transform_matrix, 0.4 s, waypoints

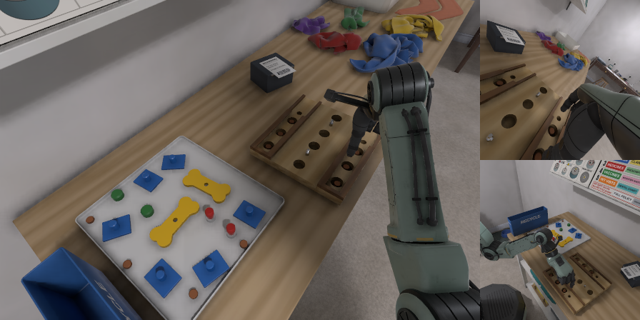R 492 -424 94, 1 0 -100, 25 -97 0, 59, tips 19 3 149, 20 110 150, 8 53 89, -13 48 80. Base. Camera 362 101 573, 47 -42 -78, -69 -72 -3
matrix: 0.968 0.250 0.005 0.492 0.250 -0.968 -0.003 -0.424 0.004 0.004 -1.000 0.094; gripper: 0.059; thumb: 0.019 0.003 0.149; index: 0.020 0.110 0.150; middle: 0.008 0.053 0.089; ring: -0.013 0.048 0.080
base: 0.000 0.000 0.000

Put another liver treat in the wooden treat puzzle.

matrix: 0.872 0.490 0.003 0.540 0.490 -0.872 0.004 -0.334 0.004 -0.002 -1.000 0.103; gripper: 0.038; thumb: 0.019 0.017 0.149; index: 0.020 0.093 0.150; middle: 0.008 0.052 0.089
